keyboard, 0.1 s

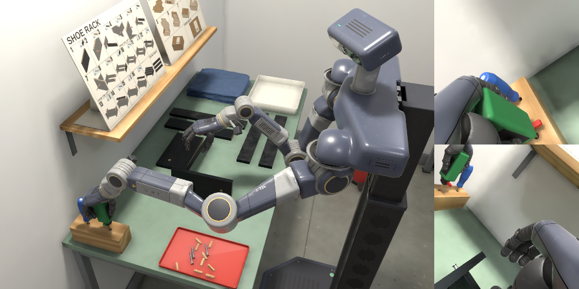R -75 878 1094, -34 94 -5, -93 -35 -11, 42, tips 15 19 124, 21 75 126, 4 75 126, -12 77 122, -27 78 110. L -361 929 830, 2 100 1, 96 -2 -29, 35, tips 15 -23 124, 22 -73 125, 4 -74 125, -13 -67 122, -28 -69 109. Base. Camera 1093, 0 62 79, 100 0 0

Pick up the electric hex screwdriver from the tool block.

L> d2 r17 x15
